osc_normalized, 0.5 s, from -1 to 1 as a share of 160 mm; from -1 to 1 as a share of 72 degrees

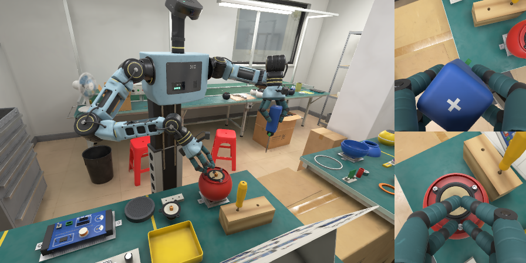R 435 -87 168, 45 46 -77, 71 -70 0, 0, tips 19 -5 131, 19 8 131, -19 10 131, -19 -11 131. L 489 200 332, 26 -12 -96, -50 -86 -3, 30, tips 19 21 129, 19 -24 130, -19 -15 129, -19 12 127. Base. Camera 897 -499 614, -72 54 -43, 58 81 4

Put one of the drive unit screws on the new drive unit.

[0.254, -0.640, -0.195, 0.002, 0.003, -0.321, 1.00, 0.000, 0.000, 0.000, 0.000, 0.000, 0.000, 0.000, 0.000, 0.000, 0.000, 0.000, 0.000, -0.001, -0.002, 0.001, 0.000, 0.000, 0.000, 0.73, 0.000, 0.000, 0.000, 0.000, 0.000, 0.000, 0.000, 0.000, 0.000, 0.000, 0.000, 0.000, 0.000, 0.000, 0.000]
